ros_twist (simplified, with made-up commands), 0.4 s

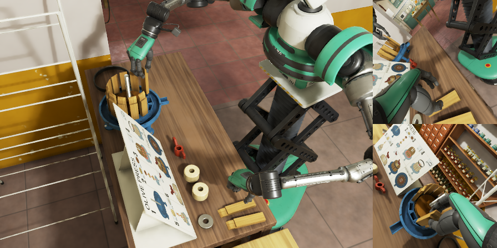R 536 -228 206, 0 0 -100, 93 36 0, 10, tips 15 33 124, 23 59 126, 6 58 126, -10 42 56, -22 42 51. L 429 297 56, 7 3 -100, 10 99 3, 37, tips 15 -21 125, 24 -73 126, 7 -73 125, -10 -40 66, -21 -39 60. Base. Camera 877 710 1018, -33 -59 -74, -88 47 2

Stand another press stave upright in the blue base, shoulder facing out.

right_twist: {linear: {x: 0.004, y: -0.010, z: -0.007}, angular: {x: 0.00, y: 0.00, z: 0.00}}
right_gripper: {position: 0.000}
right_thumb: {thumb_x: 0.000, thumb_y: 0.000, thumb_z: 0.000}
right_index: {index_x: 0.000, index_y: 0.000, index_z: 0.000}
right_middle: {middle_x: 0.000, middle_y: 0.000, middle_z: 0.000}
right_ring: {ring_x: 0.000, ring_y: 0.000, ring_z: 0.000}
right_little: {little_x: 0.000, little_y: 0.000, little_z: 0.000}
left_twist: {linear: {x: -0.006, y: 0.034, z: -0.010}, angular: {x: -0.05, y: 0.12, z: -0.03}}
left_gripper: {position: 0.037}
left_thumb: {thumb_x: 0.000, thumb_y: 0.000, thumb_z: 0.000}
left_index: {index_x: 0.000, index_y: 0.000, index_z: 0.000}
left_middle: {middle_x: 0.000, middle_y: 0.000, middle_z: 0.000}
left_ring: {ring_x: 0.000, ring_y: 0.000, ring_z: 0.000}
left_little: {little_x: 0.000, little_y: 0.000, little_z: 0.000}
cmd_vel: {linear: {x: 0.000, y: 0.000}, angular: {z: 0.000}}
